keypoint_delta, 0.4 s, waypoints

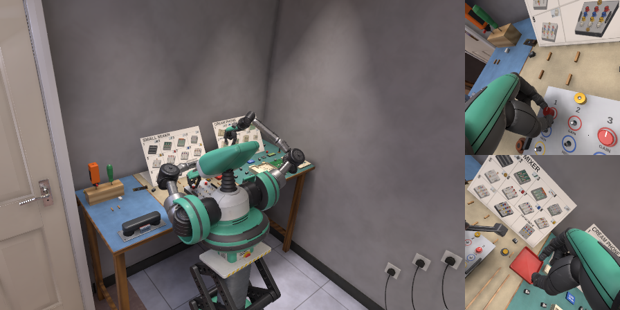R 48 773 1666, -2 100 2, -76 -3 65, 13, tips 15 28 124, 15 67 126, 6 44 74, -10 41 66, -21 39 59. L -146 1008 1545, 0 100 0, 100 0 -1, 5, tips 16 -32 124, 16 -59 126, 6 -45 62, -10 -43 56, -22 -42 51. Base. Camera 1065, 4 45 89, 100 -8 0

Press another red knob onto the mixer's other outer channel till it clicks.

R500500500496500503503500497t500500500i499499500m500499500l500500500 L500502500495501500505501500t500495499i501505499m500500500r500500500l501501500
